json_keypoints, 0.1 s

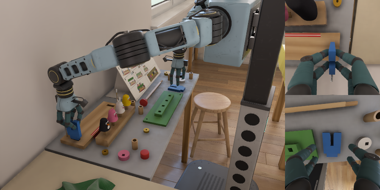R 328 -144 62, 0 0 -100, 8 -100 0, 78, tips 19 -47 131, 19 47 131, -19 47 131, -19 -47 131. L 496 504 96, 1 -2 -100, -14 99 -2, 6, tips 19 11 130, 19 -12 130, -19 -12 131, -19 11 131. Base. Camera -159 1012 631, 47 -75 -47, -85 -52 -3
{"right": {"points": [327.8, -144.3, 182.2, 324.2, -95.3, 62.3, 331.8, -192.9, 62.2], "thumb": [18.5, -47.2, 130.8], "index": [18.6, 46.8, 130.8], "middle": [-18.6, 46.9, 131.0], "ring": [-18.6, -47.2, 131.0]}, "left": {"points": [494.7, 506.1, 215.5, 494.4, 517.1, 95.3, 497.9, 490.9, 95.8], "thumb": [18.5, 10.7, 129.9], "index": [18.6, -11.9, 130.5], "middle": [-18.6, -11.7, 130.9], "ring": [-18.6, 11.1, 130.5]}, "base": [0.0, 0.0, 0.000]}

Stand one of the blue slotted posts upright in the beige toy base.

{"right": {"points": [327.8, -144.4, 182.2, 324.1, -95.4, 62.3, 331.7, -193.1, 62.2], "thumb": [18.5, -47.1, 130.9], "index": [18.6, 47.1, 130.8], "middle": [-18.6, 47.1, 131.0], "ring": [-18.6, -47.5, 131.0]}, "left": {"points": [495.0, 505.6, 201.4, 495.2, 513.6, 81.2, 497.9, 493.8, 81.6], "thumb": [18.3, -21.3, 107.9], "index": [18.6, 34.0, 88.0], "middle": [-18.6, 35.3, 86.5], "ring": [-18.6, -34.8, 87.6]}, "base": [-0.2, 0.2, 0.000]}
